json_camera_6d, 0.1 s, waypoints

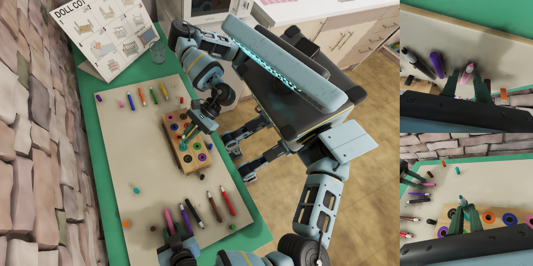R -53 21 671, -64 72 27, -65 -70 31, 13. L -93 322 606, -35 -16 92, -91 31 -28, 33. Base. Camera 719, 10 -48 -87
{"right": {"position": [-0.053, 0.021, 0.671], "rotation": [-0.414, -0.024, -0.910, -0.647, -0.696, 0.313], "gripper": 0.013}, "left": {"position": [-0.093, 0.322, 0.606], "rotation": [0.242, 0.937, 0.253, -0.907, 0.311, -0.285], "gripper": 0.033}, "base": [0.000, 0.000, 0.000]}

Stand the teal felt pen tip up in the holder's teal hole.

{"right": {"position": [-0.054, 0.025, 0.678], "rotation": [-0.415, -0.016, -0.910, -0.649, -0.696, 0.308], "gripper": 0.000}, "left": {"position": [-0.093, 0.322, 0.606], "rotation": [0.242, 0.937, 0.253, -0.907, 0.311, -0.285], "gripper": 0.033}, "base": [0.000, 0.000, 0.001]}
